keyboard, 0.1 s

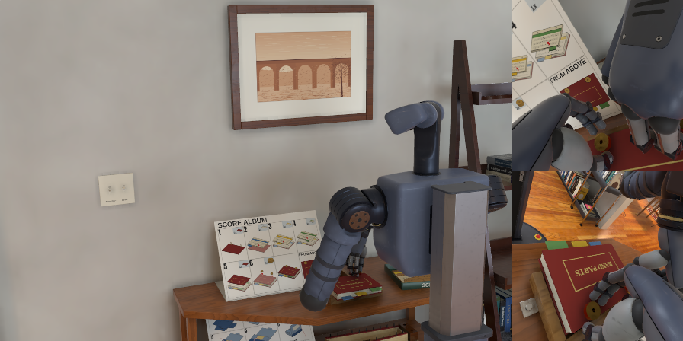R 360 817 1996, 0 100 0, -58 0 -82, 31, tips 15 24 124, 24 69 125, 6 70 125, -10 40 66, -22 39 59. L 256 816 1962, 0 100 0, 54 0 -84, 31, tips 15 -24 125, 24 -70 125, 6 -70 126, -10 -40 66, -21 -39 59. Base. Camera 886, -1 20 98, 100 3 0

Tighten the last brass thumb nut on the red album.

R> x1 L> x1
